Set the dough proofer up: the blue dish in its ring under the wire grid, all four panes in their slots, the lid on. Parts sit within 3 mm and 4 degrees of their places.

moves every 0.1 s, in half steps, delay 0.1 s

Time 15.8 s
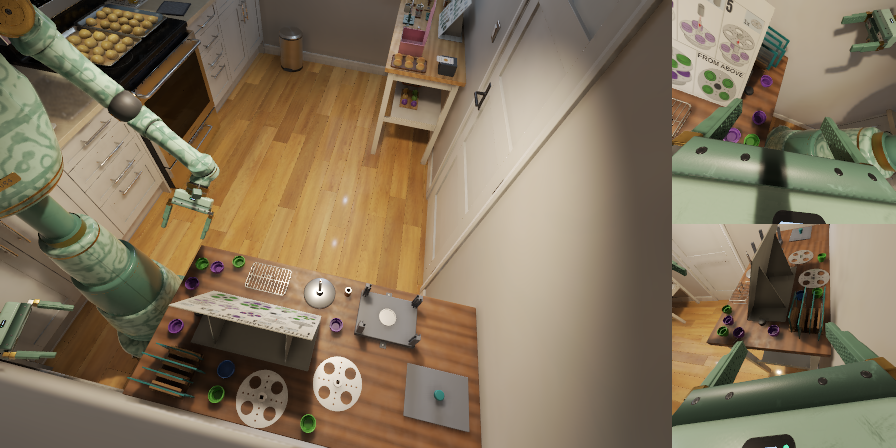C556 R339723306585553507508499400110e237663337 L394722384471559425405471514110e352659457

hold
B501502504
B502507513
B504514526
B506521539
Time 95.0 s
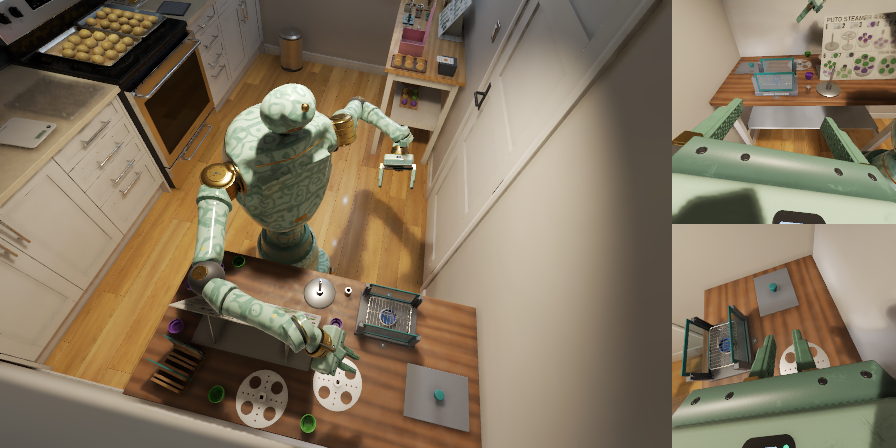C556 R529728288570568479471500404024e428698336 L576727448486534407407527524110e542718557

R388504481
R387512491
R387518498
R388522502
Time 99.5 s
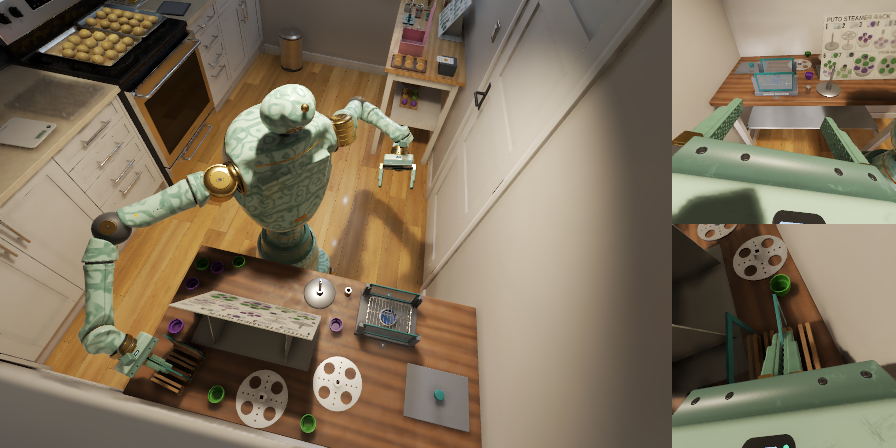C556 R394765290565572474463500407003e360693369 L576727448486534407407527524110e542718557

R533440488
R565448475
R589462463
R599474458
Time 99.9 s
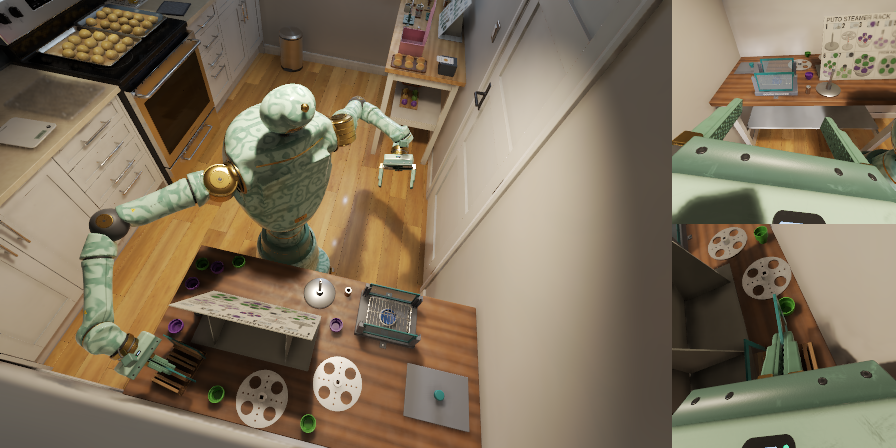C556 R404754287564572475463500407003e359691370 L576727448486534407407527524110e542718557

R605482460
R606482463498502499500
R607480467498506499500
R607476473498508499500
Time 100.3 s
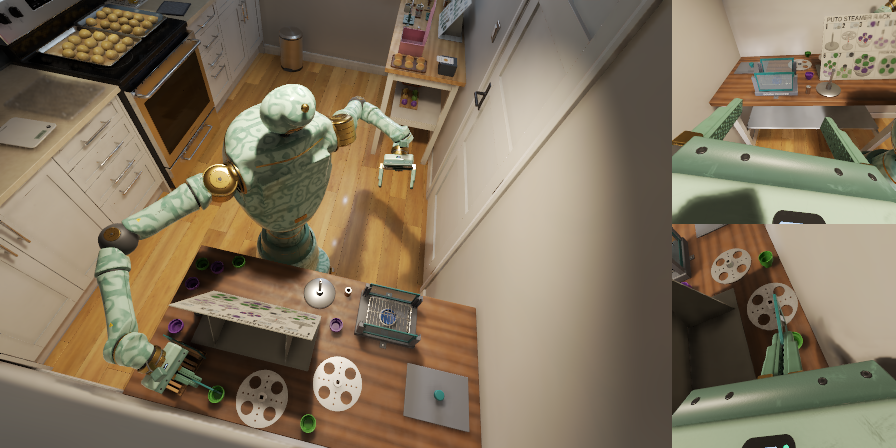C556 R426750279564572474462500407003e366695361 L576727448486534407407527524110e542718557

R608472478500510500500
R609468482500512500500e543508463
R607466486500514500500e548502461
R607464488500516500500e552500462
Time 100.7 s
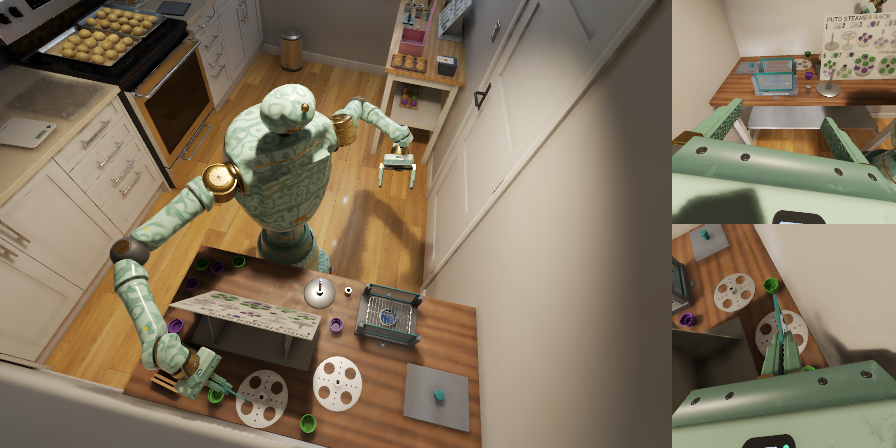C556 R449744274562572469456500410003e375699353 L576727448486534407407527524110e542718557

R606464492501516498500e556500461
R606462492501516498500
R604462496502518501500
R604460497502520501500
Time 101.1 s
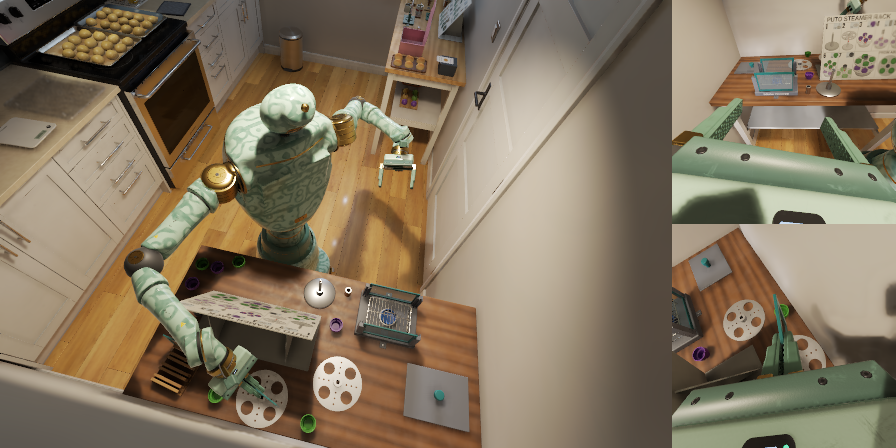C556 R472736272558572463445501416003e387699345 L576727448486534407407527524110e542718557

R604462502500520500500
R605466506500520500500
R605468513500524500500
R605472521502526501500
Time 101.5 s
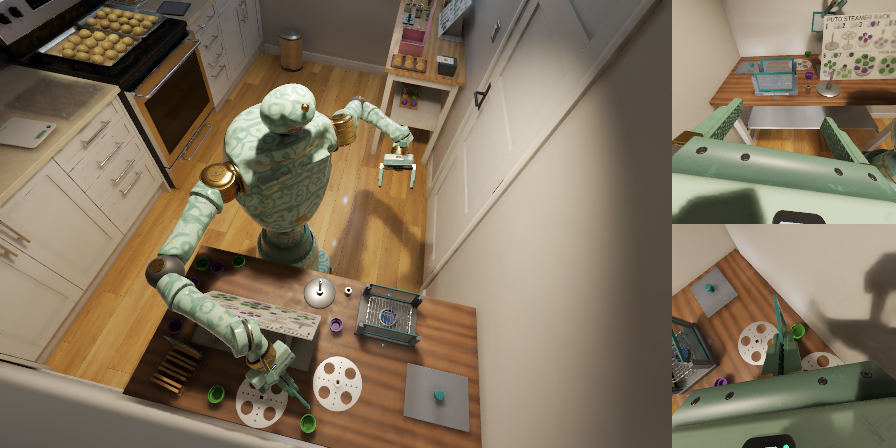C556 R494729273552573455434501425003e403697338 L576727448486534407407527524110e542718557

R602478530502528501500
R597486539502532501500
R590496554502534501500
R579506567502536501500
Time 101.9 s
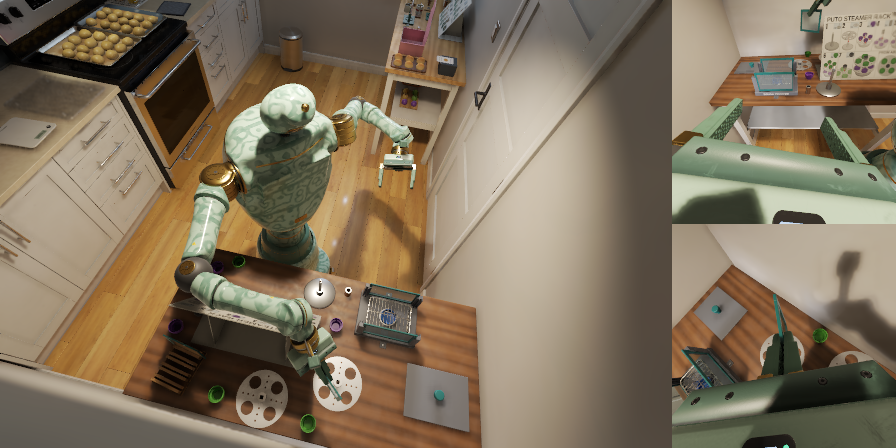C556 R515725280540574446419502442003e424693336 L576727448486534407407527524110e542718557

R569516581502538501500e582478512
R558522588502538501500e587464517
R550526594502538501500e586452526
R545524596502538501500e592446536
